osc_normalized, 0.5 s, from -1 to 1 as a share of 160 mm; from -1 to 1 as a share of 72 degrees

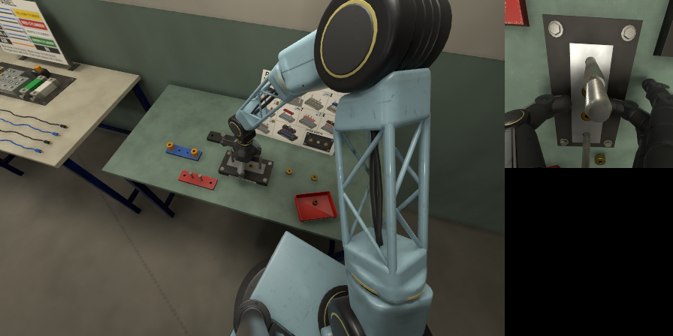R 391 518 34, 0 0 -100, 97 26 0, 49, tips 0 -38 158, 30 95 176, 0 34 160, -30 94 176. Camera -3 239 821, 43 27 -86, 53 -85 0

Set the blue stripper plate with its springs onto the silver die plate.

[-0.023, 0.079, 0.270, 0.000, 0.000, 0.000, 0.23, 0.000, -0.028, 0.036, 0.000, 0.153, -0.098, 0.000, 0.039, 0.040, 0.000, 0.153, -0.091]
